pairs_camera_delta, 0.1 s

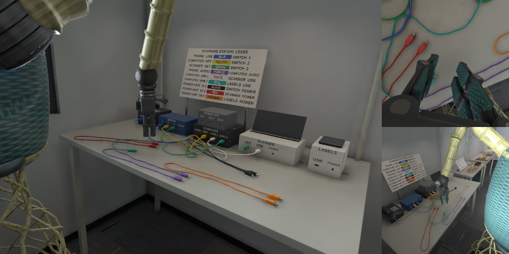R -176 16 1041, 0 96 29, 14 28 -95, 36. Base. Camera 1188, 4 -96 -27

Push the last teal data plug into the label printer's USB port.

position x=-52 y=-1 z=+0 rotation rx=-0.5 ry=+8.2 rz=+4.2 | base forward=+0 left=+0 turn_left=+0.0
